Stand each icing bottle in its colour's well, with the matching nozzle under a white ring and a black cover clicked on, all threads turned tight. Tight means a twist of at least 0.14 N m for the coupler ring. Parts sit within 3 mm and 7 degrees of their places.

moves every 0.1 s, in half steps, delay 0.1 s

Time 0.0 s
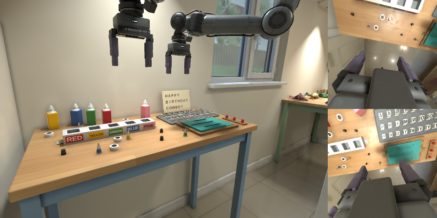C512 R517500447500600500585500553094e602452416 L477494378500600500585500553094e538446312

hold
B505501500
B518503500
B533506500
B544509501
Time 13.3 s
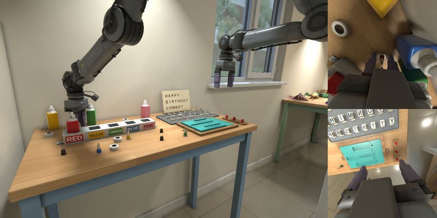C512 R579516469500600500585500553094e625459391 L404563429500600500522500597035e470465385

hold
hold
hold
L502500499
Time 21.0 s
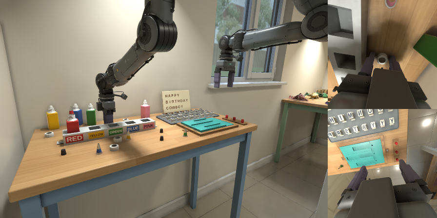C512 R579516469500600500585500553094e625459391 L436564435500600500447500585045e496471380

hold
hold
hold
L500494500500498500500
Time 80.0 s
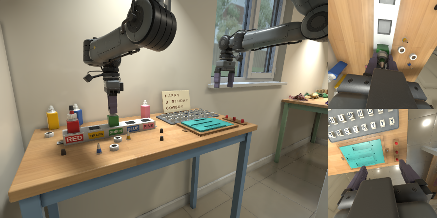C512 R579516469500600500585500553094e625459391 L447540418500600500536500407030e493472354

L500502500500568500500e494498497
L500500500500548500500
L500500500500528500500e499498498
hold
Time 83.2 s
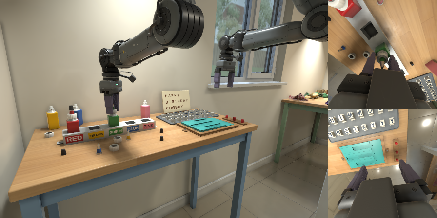C512 R579516469500600500585500553094e625459391 L447540418500600500521500598040e509471354

L500500500500502500484
hold
hold
hold
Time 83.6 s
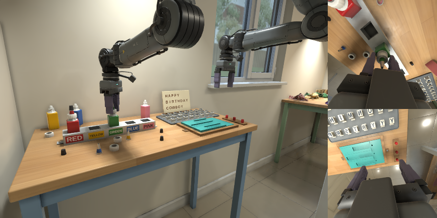C512 R579516469500600500585500553094e625459391 L447541418500600500521500598040e509471354

hold
hold
L500500500500504500500
L500500500500528500492
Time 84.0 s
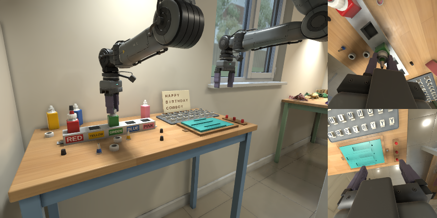C512 R579516469500600500585500553094e625459391 L447541418500600500522500598030e509471354

L500500500500558500500
L500500500502586499500
L500500500502604499500
L500500500500612500500
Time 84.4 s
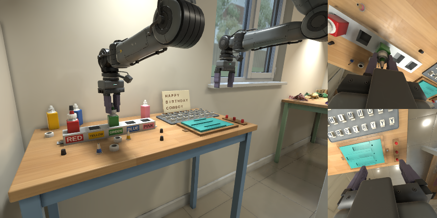C512 R579516469500600500585500553094e625459391 L447541418500600500567500574030e509471354

L500500500500614500500
L500500500500612500500
L501500502500612500500
L501500502499612498500
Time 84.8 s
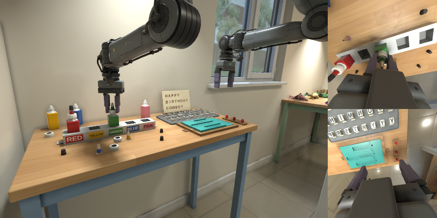C512 R579516469500600500585500553094e625459391 L447541418499600500600501495030e507471352

L501500502499612498500
L500500500502604499500
L502500499502594499500
L502500499500586500500
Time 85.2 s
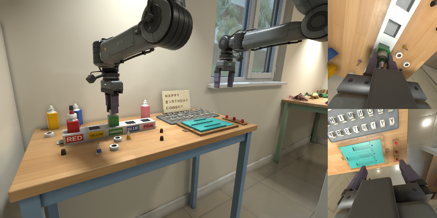C512 R579516469500600500585500553094e625459391 L447541418500600501565501424030e503471353

L502500499497578499500
L502500499499566498500
L500500500500554500500
L499500498500540500500
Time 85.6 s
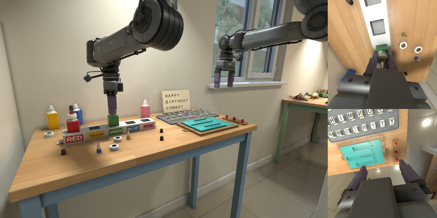C512 R579516469500600500585500553094e625459391 L447541418500600500515500401030e497472354

L500500500500530500500
L502500499500516500500
hold
hold
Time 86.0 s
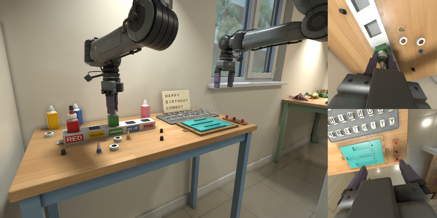C512 R579516469500600500585500553094e625459391 L447541418500600500498500400030e494471354

L500500500500502500511
hold
hold
hold
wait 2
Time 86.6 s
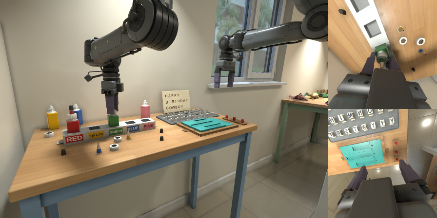C512 R579516469500600500585500553094e625459391 L447541418500600500497500400041e494471354

L500488500
L500468500500498500500e552506543
L518466504500484500500e570502538
L549480511500462500500e558496499
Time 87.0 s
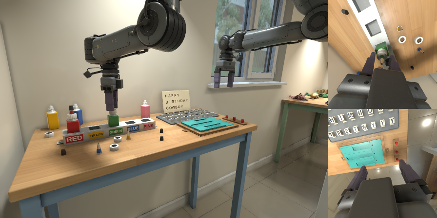C512 R579516469500600500585500553094e625459391 L448536418500600500499500400041e500472358

L572496521500436500500e530492459
L588512537500414500500
L586520556500400500500
L571526571499394498500
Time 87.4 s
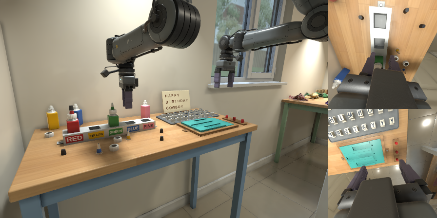C512 R579516469500600500585500553094e625459391 L464537425500600500551500414041e506471352

L548532586499394498500
L523540599500394500500
L502546594501400502500
L494552578501410502500
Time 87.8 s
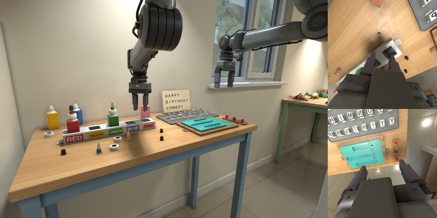C512 R579516469500600500585500553094e625459391 L473545444500600499598500478041e498472358

L492550554502428499500
L494542528502450499500
L496530509501470502500
L498516501
